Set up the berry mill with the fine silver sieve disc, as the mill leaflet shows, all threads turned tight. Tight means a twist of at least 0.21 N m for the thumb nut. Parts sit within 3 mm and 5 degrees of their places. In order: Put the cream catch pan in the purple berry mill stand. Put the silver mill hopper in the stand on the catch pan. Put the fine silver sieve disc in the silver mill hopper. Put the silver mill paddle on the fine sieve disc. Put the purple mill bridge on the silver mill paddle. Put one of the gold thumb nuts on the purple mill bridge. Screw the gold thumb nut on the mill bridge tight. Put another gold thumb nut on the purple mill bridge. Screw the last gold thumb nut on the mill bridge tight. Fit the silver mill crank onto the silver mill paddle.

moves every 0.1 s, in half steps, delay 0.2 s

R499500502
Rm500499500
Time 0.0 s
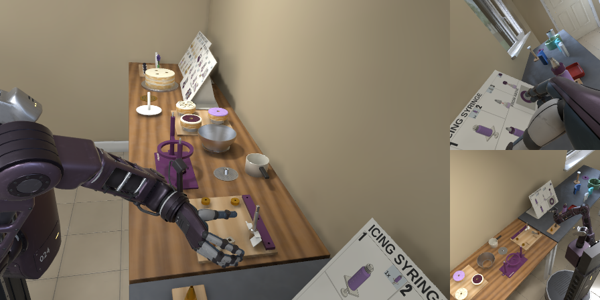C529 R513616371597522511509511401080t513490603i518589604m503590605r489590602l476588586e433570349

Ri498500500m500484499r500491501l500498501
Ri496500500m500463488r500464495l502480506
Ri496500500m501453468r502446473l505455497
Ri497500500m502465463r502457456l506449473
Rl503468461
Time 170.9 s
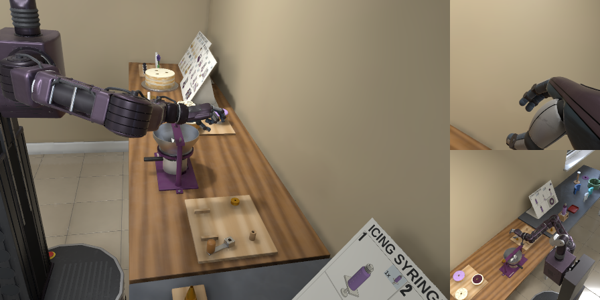C529 R503619497561573531574433512042t513512604i520567605m506567605r492534555l482533550e452580418

R541544456497516530500
R538548459494516534500
R535552463492518533500
R531554468492518531500
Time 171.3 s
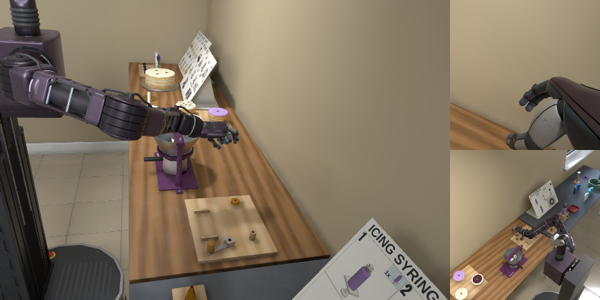C529 R513630485548584525587450502042t513512604i520567605m506567605r492534555l482533550e451580414

R528558471492518531500e514496529
R525560472491518531500
R524562476488518532500
R520566481487518529500
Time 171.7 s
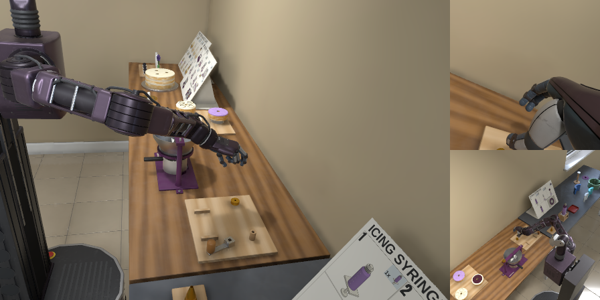C529 R519641478531594516595470493042t513512604i520567605m506567605r492534555l482533550e453580419

R517570486487520529500
R512562489488518526500e514526563
R509550492490514520500
R503530497494508513500
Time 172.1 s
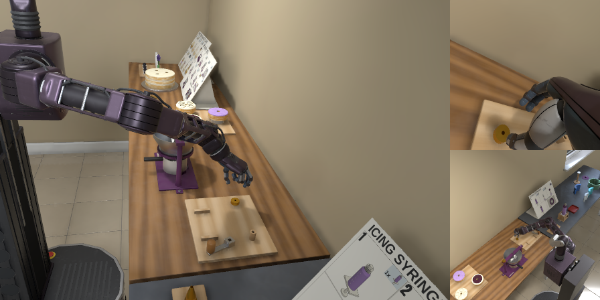C529 R523656473510599505598491481042t513512604i520567605m506567605r492534555l482533550e456584429

R498512499
hold
hold
hold
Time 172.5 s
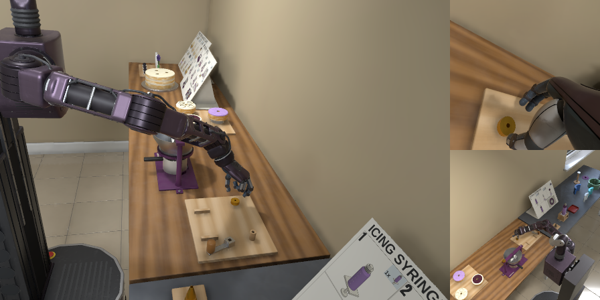C529 R524664472499600500597501475042t513512604i520567605m506567605r492534555l482533550e457587437

R499498502
R499504502
R497524501499500497500
R497542503
R499546502
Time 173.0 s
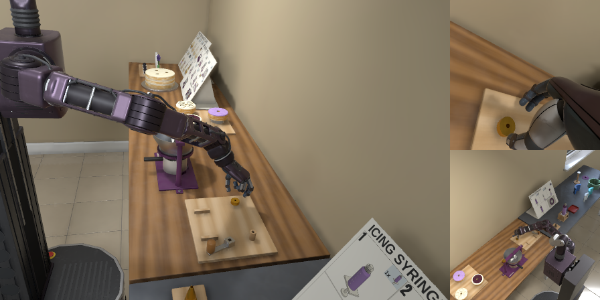C529 R524664472499600500597501475042t513512604i520567605m506567605r492534555l482533550e457588437

R499536502
R497518501
hold
hold
